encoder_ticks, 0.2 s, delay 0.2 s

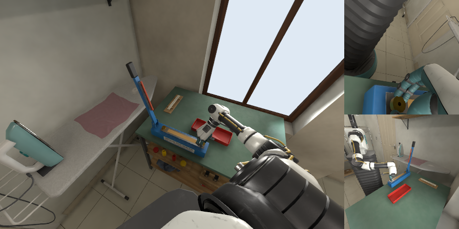R joints -1 51 85 88 -90 -98, 309 -430 98, 1 1 -100, -5 100 1, 19, tips 15 28 124, 23 62 125, 6 62 126, -10 43 56, -22 42 51. Torso joints 449. Base. Head -33 46. Camera 57 -49 792, 58 -37 -72, -54 -84 0
2037,2629,3013,3053,1020,931,19,15,28,124,23,62,125,6,62,126,-10,43,56,-22,42,51,449,0,0,2048,1677,2574

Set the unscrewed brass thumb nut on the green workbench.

2127,2559,2967,2939,839,774,5,14,42,120,22,55,123,5,52,122,-10,44,55,-21,41,51,449,0,0,2048,1677,2574
